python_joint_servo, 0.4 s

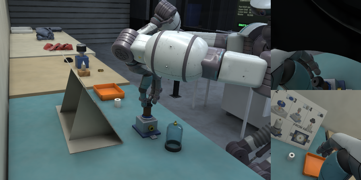R joints 120 45 -62 114 62 -97 60, 748 -146 1032, 0 0 -100, 100 0 0, 119, tips 21 -14 152, 30 130 154, 6 130 155. L joints 131 39 -89 75 129 -99 -97, 773 188 934, 2 -1 -100, 73 69 0, 32, tips 22 -32 153, 33 -84 155, 9 -84 155. Torso joints 284. Camera 966 1044 1293, -15 -93 -34, -99 15 4
right.servo_j([2.101, 0.794, -1.078, 1.995, 1.083, -1.697, 1.041])
right.gripper.move(0.119)
right.move_thumb(0.021, -0.014, 0.152)
right.move_index(0.030, 0.130, 0.154)
right.move_middle(0.006, 0.130, 0.155)
left.servo_j([2.280, 0.682, -1.562, 1.310, 2.258, -1.725, -1.688])
left.gripper.move(0.032)
left.move_thumb(0.022, -0.032, 0.153)
left.move_index(0.033, -0.084, 0.155)
left.move_middle(0.009, -0.084, 0.155)
torso.move(0.284)

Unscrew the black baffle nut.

right.servo_j([2.106, 0.794, -1.077, 1.995, 1.087, -1.699, 1.041])
left.servo_j([2.430, 0.499, -1.830, 1.233, 2.187, -2.029, -2.479])
left.gripper.move(0.029)
left.move_thumb(0.022, -0.033, 0.153)
left.move_index(0.033, -0.082, 0.155)
left.move_middle(0.009, -0.082, 0.155)
torso.move(0.281)
